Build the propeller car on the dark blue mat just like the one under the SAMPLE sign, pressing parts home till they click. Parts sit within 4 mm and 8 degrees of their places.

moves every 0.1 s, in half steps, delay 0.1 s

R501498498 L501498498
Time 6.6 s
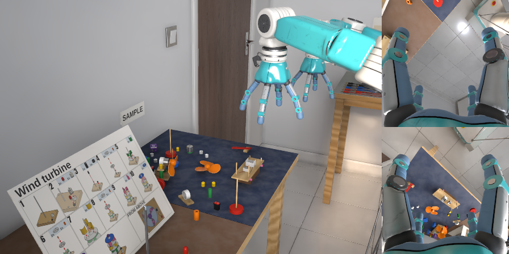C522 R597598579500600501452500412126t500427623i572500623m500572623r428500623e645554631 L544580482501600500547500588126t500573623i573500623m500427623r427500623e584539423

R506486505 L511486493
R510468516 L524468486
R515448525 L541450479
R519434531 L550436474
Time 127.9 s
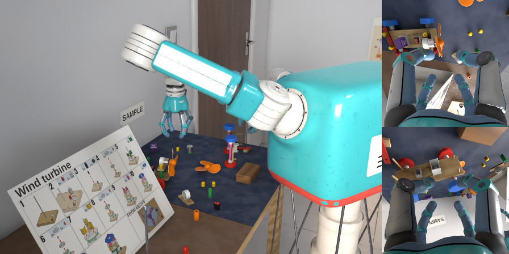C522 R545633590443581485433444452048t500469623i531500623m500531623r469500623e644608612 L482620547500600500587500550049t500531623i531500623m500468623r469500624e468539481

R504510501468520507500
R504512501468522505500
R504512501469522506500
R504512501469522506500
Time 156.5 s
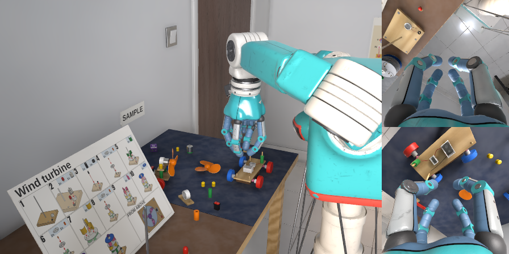C522 R538630567500600500405500531037t500475623i525500623m500525624r475500623e566579633 L523588444500600500548500588018t500516623i516500624m500484623r484500624e549539376

hold
R500500503t500499500i501500500r499500500 B500500500
R502506520498494499500t500490500i509500500m500509499r490500500
R509512536498486499500t500489500i511500500m500511499r489500500
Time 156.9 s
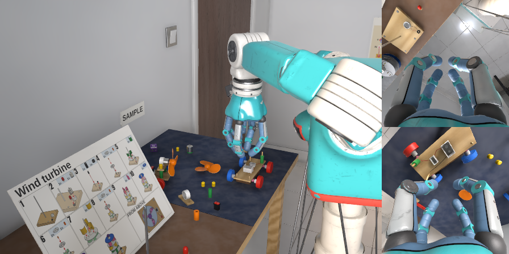C522 R538630566500600500404500529038t500474623i526500623m500526624r475500623e566579633 L524588442500600500546500589018t500516623i516500624m500484623r484500624e550539376

R506524565498480496500 L498498506500502500500
R504534581497476495500m500505500 L491498508
R506532578495474496500
R507530573495472496500 L509496495
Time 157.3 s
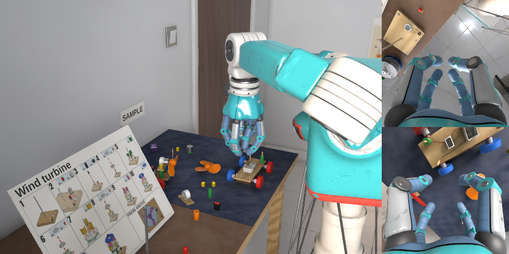C522 R540636582504600498401504516058t500464623i536500623m500535623r465500623e577580641 L522588445500600500548500587018t500516623i516500624m500484623r484500624e549539376

R503532575495472496500 L507498495
R499534580495472496500 L500498497500498500500
R502534579495472496500 L501498498
R506532578495472496500
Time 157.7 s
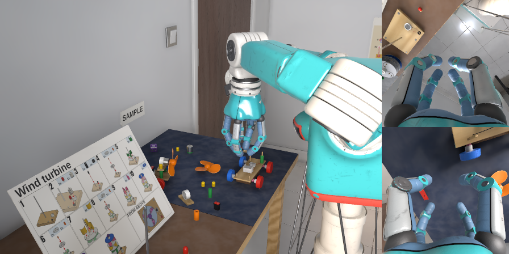C522 R540644599508600495400507495058t500464623i536500623m500536623r464500623e590580647 L522588444500600500548500588018t500516623i516500624m500484623r484500624e549539376

R506532578495472496500
R504530573495474496500
R503524559497478497500
R503516544498484499500
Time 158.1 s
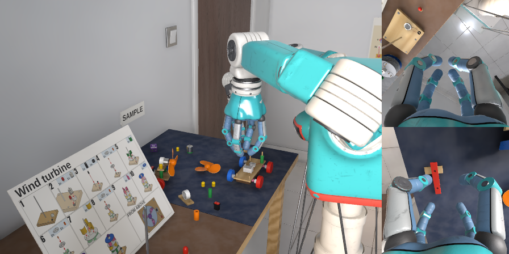C522 R541651615512599493404510476058t500464623i536500623m500536623r464500623e597581649 L523588444500600500548500588018t500516623i516500624m500484623r484500624e549539376

R502508523
R502502507500498500500
hold
hold
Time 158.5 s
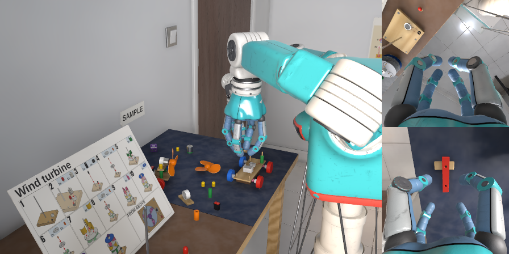C522 R542653619513599493405510470058t500464623i536500623m500536623r464500623e599581650 L523588444500600500548500588018t500516623i516500624m500484623r484500624e549539376

hold
hold
R498496499
hold
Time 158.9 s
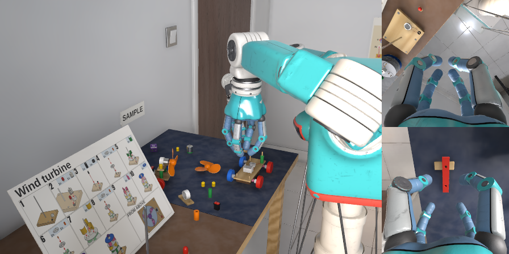C522 R542653619513599493405510470058t500464623i536500623m500536623r464500623e599581650 L523588444500600500548500588018t500516623i516500624m500484623r484500624e549539376

R500496497
hold
hold
hold
